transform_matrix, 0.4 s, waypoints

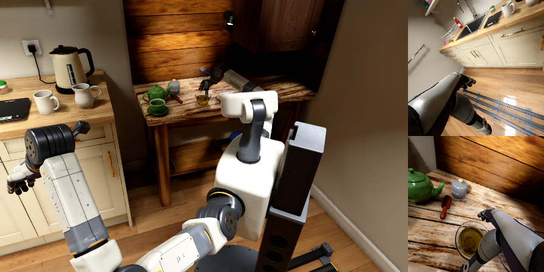R 512 -704 79, 24 19 -95, 60 -80 0, 96, tips 15 -19 119, 21 113 120, 4 114 121, -12 115 117, -28 111 97. L 465 418 308, 0 0 -100, -100 0 0, 96, tips 15 12 123, 21 -106 124, 4 -106 125, -13 -107 122, -28 -104 102. Base. Camera -82 726 838, 31 -76 -57, -92 -40 4
right matrix: 0.761 0.601 0.243 0.512 0.571 -0.799 0.187 -0.704 0.306 -0.003 -0.952 0.079; gripper: 0.096; thumb: 0.015 -0.019 0.119; index: 0.021 0.113 0.120; middle: 0.004 0.114 0.121; ring: -0.012 0.115 0.117; little: -0.028 0.111 0.097
left matrix: 0.000 -1.000 0.000 0.465 -1.000 0.000 0.000 0.418 0.000 0.000 -1.000 0.308; gripper: 0.096; thumb: 0.015 0.012 0.123; index: 0.021 -0.106 0.124; middle: 0.004 -0.106 0.125; ring: -0.013 -0.107 0.122; little: -0.028 -0.104 0.102
base: 0.000 0.000 0.000

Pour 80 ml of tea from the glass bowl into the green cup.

right matrix: 0.762 0.600 0.243 0.517 0.571 -0.800 0.186 -0.700 0.306 -0.003 -0.952 0.057; thumb: 0.015 -0.020 0.119
left matrix: 0.000 -1.000 0.000 0.464 -1.000 0.000 0.000 0.418 0.000 0.000 -1.000 0.308
